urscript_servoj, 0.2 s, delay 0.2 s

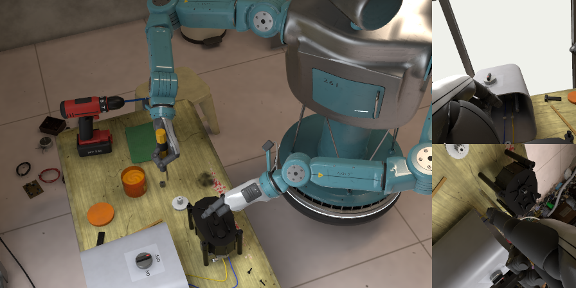R joints 44 83 -27 119 66 -32 -92, 642 -381 254, 92 -23 -33, 0 83 -56, 0, tips 77 84 83, 23 38 64, 4 34 62. L joints 104 6 -94 83 44 -35 79, 635 -174 213, -7 -52 -85, -89 42 -18, 69, tips 15 11 123, 15 -103 124, 6 -44 75. Torso joints 18. Camera 1331 166 1314, -59 -30 -75, -42 90 -3
servoj([0.7691, 1.4542, -0.4758, 2.0797, 1.1540, -0.5645, -1.6033]) # right
rq_move(255) # right
set_thumb([0.077, 0.084, 0.083]) # right
set_index([0.023, 0.038, 0.064]) # right
set_middle([0.004, 0.034, 0.062]) # right
servoj([1.8198, 0.1115, -1.6357, 1.4467, 0.7688, -0.6166, 1.3829]) # left
rq_move(71) # left
set_thumb([0.015, 0.011, 0.123]) # left
set_index([0.015, -0.103, 0.124]) # left
set_middle([0.006, -0.044, 0.075]) # left
set_torso([0.018])

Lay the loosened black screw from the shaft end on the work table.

servoj([0.7699, 1.4543, -0.4756, 2.0798, 1.1562, -0.5661, -1.6042]) # right
set_thumb([0.064, 0.095, 0.079]) # right
set_index([0.023, 0.042, 0.057]) # right
set_middle([0.005, 0.037, 0.056]) # right
servoj([1.7405, 0.0182, -1.5913, 1.3618, 0.7066, -0.6529, 1.4766]) # left
rq_move(147) # left
set_thumb([0.015, -0.009, 0.124]) # left
set_index([0.015, -0.080, 0.125]) # left
